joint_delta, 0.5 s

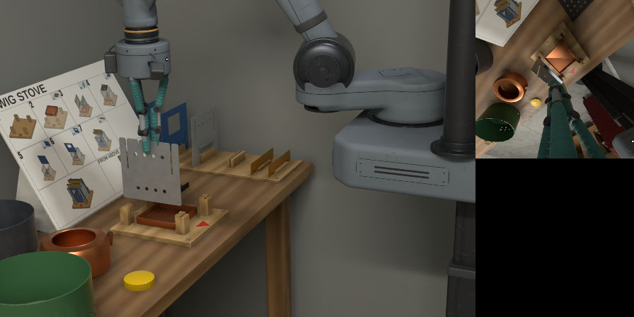R joints -29 13 20 109 -16 60 0, 521 167 179, 0 1 -100, -1 -100 -1, 6. Torso joints 826. Base. Camera -261 1404 638, 41 -85 -32, -91 -42 -3

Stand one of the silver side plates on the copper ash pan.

R492508525530513434525494 B500500500
